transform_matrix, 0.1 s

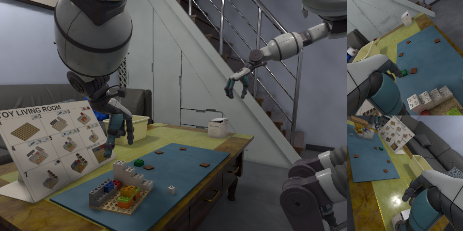R 543 -458 276, 0 0 -100, 70 71 0, 50, tips 22 23 153, 30 93 155, 6 93 154. L 648 369 150, 0 0 -100, -30 96 0, 84, tips 21 14 152, 22 -128 153, 8 -54 93. Camera 105 865 369, 55 -82 -16, -83 -56 1
right matrix: -0.711 0.703 0.003 0.543 0.703 0.711 0.001 -0.458 -0.001 0.003 -1.000 0.276; gripper: 0.050; thumb: 0.022 0.023 0.153; index: 0.030 0.093 0.155; middle: 0.006 0.093 0.154
left matrix: -0.955 -0.296 0.002 0.648 -0.296 0.955 0.004 0.369 -0.003 0.003 -1.000 0.150; gripper: 0.084; thumb: 0.021 0.014 0.152; index: 0.022 -0.128 0.153; middle: 0.008 -0.054 0.093

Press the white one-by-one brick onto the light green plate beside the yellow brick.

right matrix: -0.711 0.703 0.004 0.542 0.703 0.711 0.001 -0.458 -0.001 0.003 -1.000 0.276
left matrix: -0.915 -0.403 0.001 0.632 -0.403 0.915 0.004 0.365 -0.003 0.003 -1.000 0.146; gripper: 0.070; thumb: 0.021 0.003 0.153; index: 0.021 -0.115 0.155; middle: 0.009 -0.054 0.093
